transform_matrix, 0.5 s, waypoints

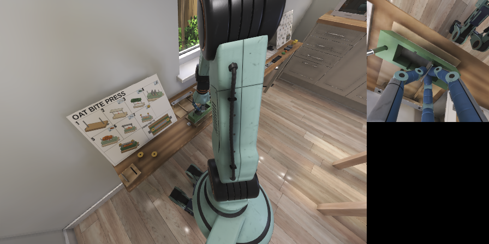R 242 -314 76, 1 -7 -100, 20 98 -6, 1, tips 0 -11 147, 7 4 146, -6 4 146. Base. Camera 27 151 628, 35 -48 -81, -81 -59 0
matrix: -0.980 0.198 0.012 0.242 0.197 0.978 -0.067 -0.314 -0.025 -0.064 -0.998 0.076; gripper: 0.001; thumb: 0.000 -0.011 0.147; index: 0.007 0.004 0.146; middle: -0.006 0.004 0.146
base: 0.000 0.000 0.000

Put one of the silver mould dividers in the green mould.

matrix: -0.980 0.198 0.012 0.242 0.197 0.978 -0.067 -0.314 -0.025 -0.063 -0.998 0.063; gripper: 0.000; thumb: 0.001 0.001 0.141; index: 0.001 -0.004 0.141; middle: -0.001 -0.006 0.141
